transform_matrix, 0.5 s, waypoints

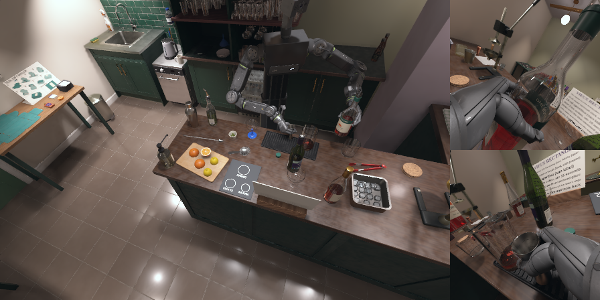R 485 35 90, 12 87 -48, 98 -18 -8, 1, tips 13 31 103, 20 47 105, 5 42 104, -9 36 47, -18 35 43. L 595 270 270, 58 -73 -36, -78 -62 0, 70, tips 12 4 104, 16 -83 106, 3 -74 107, -12 -75 103, -23 -79 90. Base. Camera 1430 -316 1141, -61 -8 -79, 0 99 -10
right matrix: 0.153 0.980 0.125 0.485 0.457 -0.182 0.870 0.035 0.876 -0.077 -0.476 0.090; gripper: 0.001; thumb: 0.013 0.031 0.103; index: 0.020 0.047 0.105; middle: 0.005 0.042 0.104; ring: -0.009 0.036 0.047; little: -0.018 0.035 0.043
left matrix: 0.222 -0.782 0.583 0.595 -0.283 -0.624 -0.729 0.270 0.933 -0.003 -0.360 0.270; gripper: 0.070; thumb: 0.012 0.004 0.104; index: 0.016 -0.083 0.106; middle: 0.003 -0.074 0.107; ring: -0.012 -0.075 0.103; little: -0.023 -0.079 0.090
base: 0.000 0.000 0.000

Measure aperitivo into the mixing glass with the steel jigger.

right matrix: 0.158 0.979 0.132 0.485 0.457 -0.191 0.869 0.038 0.875 -0.077 -0.477 0.078; gripper: 0.000; thumb: 0.014 0.039 0.100; index: 0.019 0.043 0.103; middle: 0.005 0.039 0.102
left matrix: 0.224 -0.782 0.582 0.594 -0.285 -0.624 -0.728 0.270 0.932 -0.003 -0.362 0.272; gripper: 0.055; thumb: 0.019 -0.054 0.094; index: 0.017 -0.056 0.107; middle: 0.003 -0.055 0.102; ring: -0.013 -0.071 0.103
